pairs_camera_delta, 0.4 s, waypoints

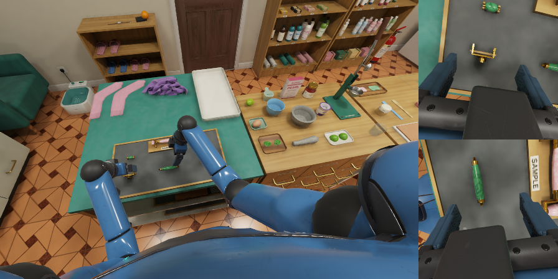R -168 73 826, -37 58 73, -22 -81 54, 94. L -392 142 773, -9 18 98, 98 -17 12, 94. Base. Camera 839, 0 -55 -83

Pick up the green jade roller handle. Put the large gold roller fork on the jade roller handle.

R: position x=-14 y=+26 z=+7 grip=-38 | L: position x=-7 y=+13 z=+18 rotation rx=-0.2 ry=-0.1 rz=-0.1 grip=-32 | base forward=+0 left=+0 turn_left=+0.0
